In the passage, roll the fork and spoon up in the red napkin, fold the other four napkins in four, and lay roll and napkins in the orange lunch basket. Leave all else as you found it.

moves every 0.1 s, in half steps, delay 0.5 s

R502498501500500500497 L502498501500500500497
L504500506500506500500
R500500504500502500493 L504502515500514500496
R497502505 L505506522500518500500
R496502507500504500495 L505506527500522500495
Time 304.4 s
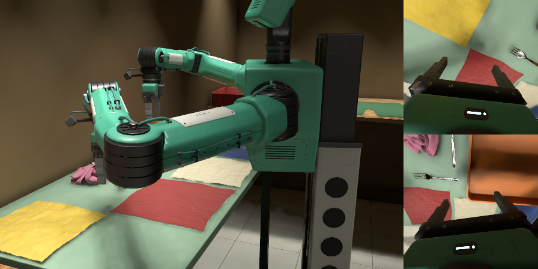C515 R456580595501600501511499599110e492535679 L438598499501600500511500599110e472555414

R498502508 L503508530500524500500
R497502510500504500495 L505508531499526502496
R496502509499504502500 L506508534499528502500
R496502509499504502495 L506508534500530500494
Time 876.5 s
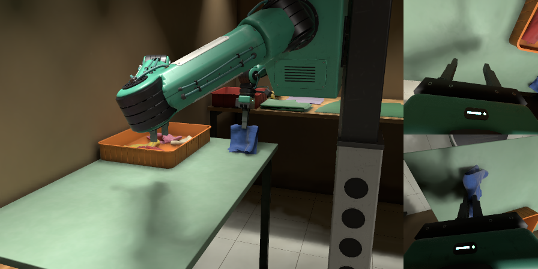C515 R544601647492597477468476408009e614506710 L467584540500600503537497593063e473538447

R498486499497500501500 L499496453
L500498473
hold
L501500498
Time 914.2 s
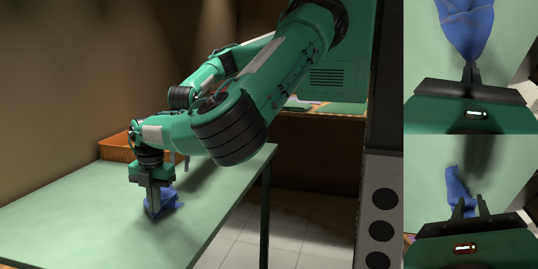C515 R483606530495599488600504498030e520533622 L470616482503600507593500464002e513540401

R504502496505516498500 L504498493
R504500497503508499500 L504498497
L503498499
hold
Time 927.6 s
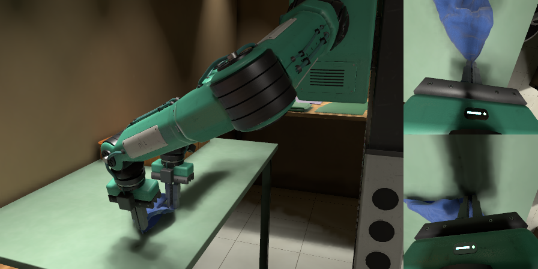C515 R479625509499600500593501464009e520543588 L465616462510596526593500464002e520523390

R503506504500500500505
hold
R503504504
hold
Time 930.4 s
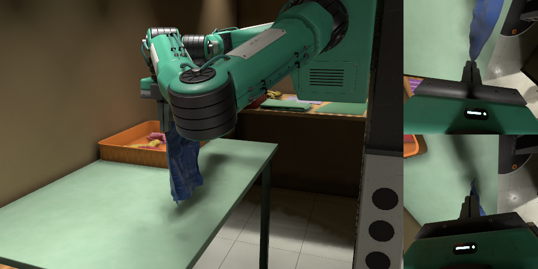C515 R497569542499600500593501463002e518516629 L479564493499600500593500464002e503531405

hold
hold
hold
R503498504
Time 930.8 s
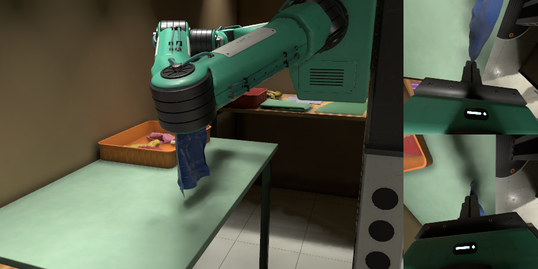C515 R501566550500600500593500463002e522514639 L483561501500600500593500464002e494530412

R504498504 L501498498e499492497
R504498504 Le498480490
R504498504 L502498496
R504498506 L502498496
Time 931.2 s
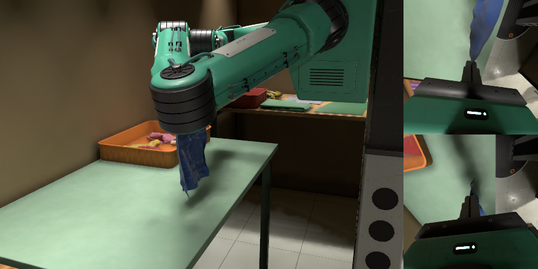C515 R501566549500600501593500463002e522514639 L483561501500600500593500464002e494530412

R504498506 L502498496
R504498504 L501498498
R504498504 L501498498
hold
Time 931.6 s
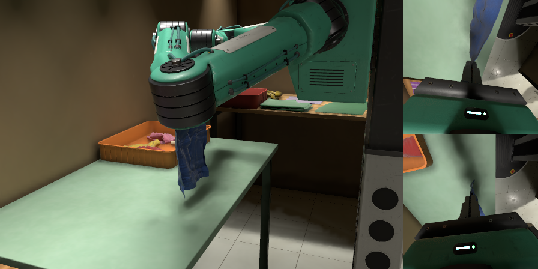C515 R501566550500600501593500463002e522514639 L483561500500600500593500464002e494528411

hold
hold
hold
hold
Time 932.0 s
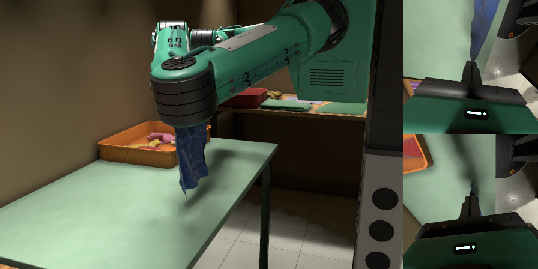C515 R502566551500600501593500463002e523514640 L483561499500600500593500464002e495527410

hold
hold
R515498505500508500500 L500498513500510500500
R529498510500518500500 L497498528500520500500
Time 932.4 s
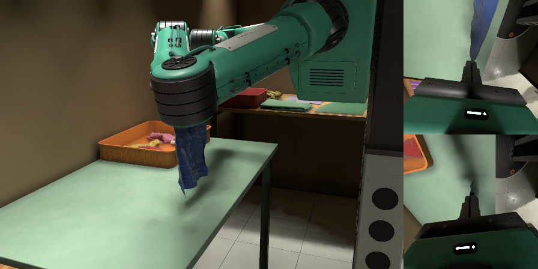C515 R502566551500600501593500463002e523514640 L483561499500600500593500464002e495526410

R538498514498524499500 L495496538500524500500
R543498517498526499500 L495496542500526500500e468500538
R546498516500530500500 L494498544499530502500e464486536
R546498511500532500500 L494496544501532503500e467490540
R543498508500530500500 L496496545502532501500e469492540
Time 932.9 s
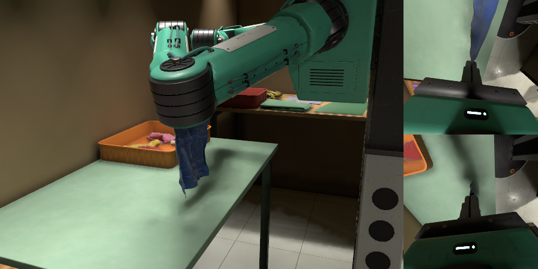C515 R504565551500600501591500459002e523514641 L482561501500600500591500459002e494527411

R541498507500530500500 L499498547500532500500e468488542
R538498503500530500500 L500498545500530500500e472492540
R535498502498528499500 L503498544500528500500e474500543
R532498498498528499500 L503498544500528500500e474492539
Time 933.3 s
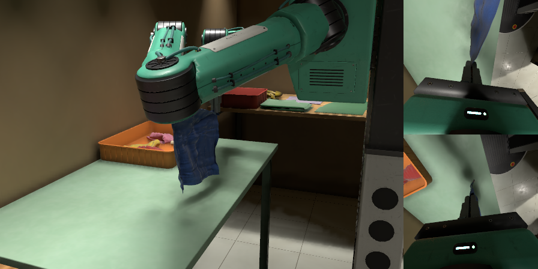C515 R512565554500600500581500441002e526516645 L481561510500600500581500441002e488527419

R532500498501528498500 L503498544500528500500e473482540
R532500498501528498500 L505498545500528500500e476488544
R532500498500528500500 L506498546500528500500e479498548
R532500498500528500500 L506498547501528503500
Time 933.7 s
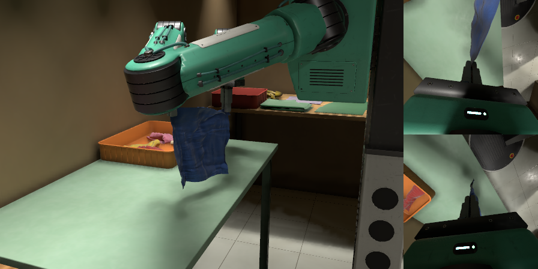C515 R520565555500600500565500424002e527518647 L480561519500600500565500424002e481525428

R532500498500528500500 L506500547501528503500
R529500496500528500500 L508500546500528500500
R527500495500528500500 L511500546500530500500
R527502495500528500500 L513500546500530500500
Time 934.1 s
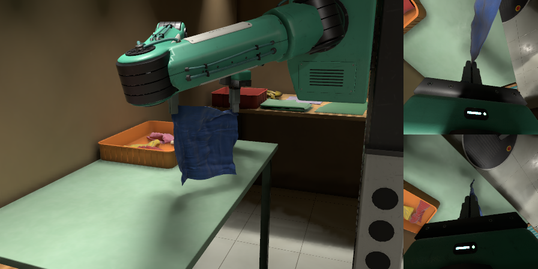C515 R527565555500600500548500412002e528520646 L480561528501600500548500412002e476523437

R527502495500530500500 L515500546500528500500
R525500495500530500500e494492495 L517500546500528500500e486486547
R521500493500530500500e491474496 L519500547502530501500e483472547
R521504493500532500500e492484494 L524502552502532501500e487478554
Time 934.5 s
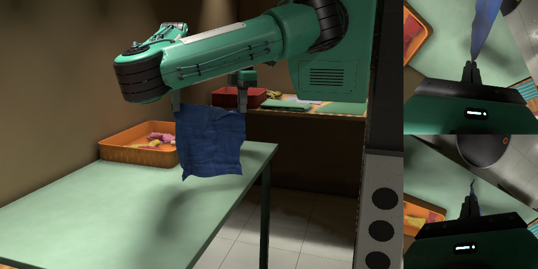C515 R532566554500600500529500404002e528522645 L481561538500600500528500404002e472523447

R521506493500534500500 L529504554500534500500
R521508493500534500500 L532506558500536500500
R521508493500534500500 L532510558500536500500
R520512492500532500500 L531512551502532501500
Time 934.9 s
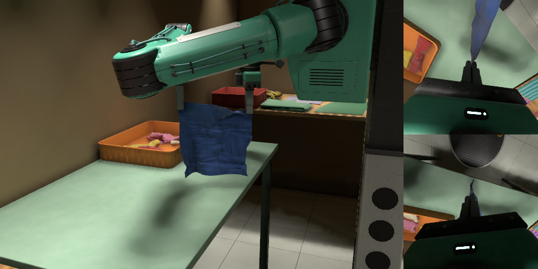C515 R537566553500600500507500400002e527523643 L484562548500600500506500400002e469523458

R515514492500526500500 L526512542502526501500
R508514493500518500500 L519514525500518500500
R504518491501510498500 L508518511502510501500
R498526481505504498500 L500526491505504498500
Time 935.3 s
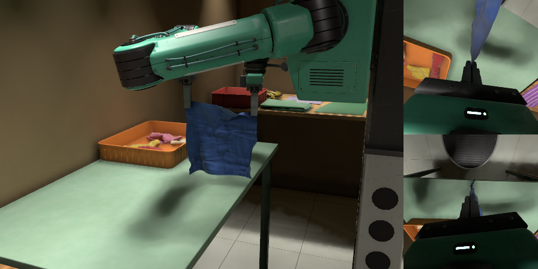C515 R541568551500600500482500402002e525523641 L490563560500600500481500402002e467520470

R492532471508502497500 L493532474509500495500
R488538461513500495500e476502448 L485538457513500495500
R486542455514500494500e468480438 L482542451515500496500
R485540453513500495500e471482437 L483542449513500495500e524538416
